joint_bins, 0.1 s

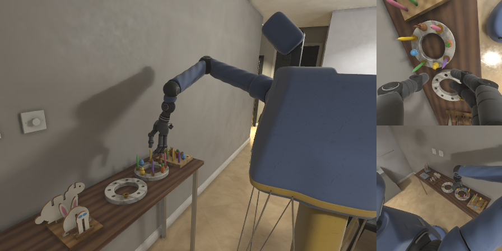R joints 110 29 -114 119 -64 -10 25, 725 -56 202, 31 9 -95, -85 47 -23, 48, tips 0 -36 176, 15 35 178, -15 35 178. Torso joints 746. Base. Camera 139 944 659, 34 -90 -26, -93 -36 3

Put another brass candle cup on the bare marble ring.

131 134 126 131 125 130 133 81 128 128 128 128 128 128 128 128 128 127 128 128 128
